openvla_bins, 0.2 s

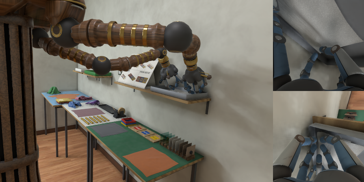R 389 1 1205, 32 76 57, -95 21 24, 23, tips 0 -22 179, 21 0 179, 0 21 179, -21 0 179. L 279 -33 1353, 42 79 45, -71 59 -38, 15, tips 0 17 179, 144 0 159, 0 -17 179, -146 0 158. Base. Camera 627, 5 -98 -17

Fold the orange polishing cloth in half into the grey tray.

128 118 123 128 128 128 61 128 119 128 137 128 128 128 137 128 119 128 128 128 119 123 128 128 128 49 128 137 128 128 128 128 128 119 128 128 128 128 128 128 128
